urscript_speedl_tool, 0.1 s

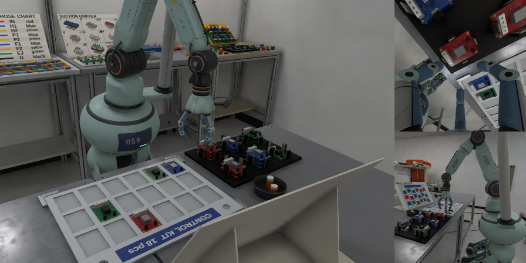R 29 452 992, 0 100 -1, -38 -1 -92, 73, tips 0 -45 146, 38 22 146, -39 22 146. Base. Camera 528, 2 40 91, 100 -5 0

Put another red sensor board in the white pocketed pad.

speedl(in_tool([0.047, -0.075, 0.016, 0.00, 0.00, 0.00]), a=5)
rq_move(124)
set_thumb([0.000, 0.000, 0.000])
set_index([0.000, 0.000, 0.000])
set_middle([0.000, 0.000, 0.000])
set_base([0.000, 0.000, 0.00])
